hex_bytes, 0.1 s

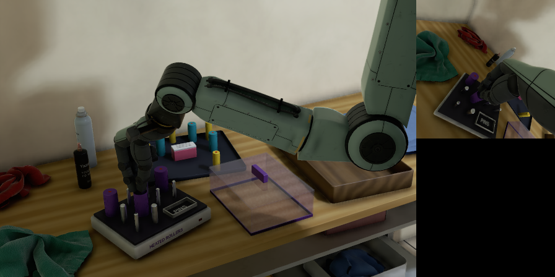R -158 581 994, 0 100 -1, -68 1 74, 0, tips 19 51 148, 32 62 150, 8 64 149, -13 49 76. Base. Camera 691, -1 44 90, 100 3 0

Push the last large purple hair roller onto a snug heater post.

7518B17A97FF811842BAD7FD7C98017FE84C80080082F805800800800800800800
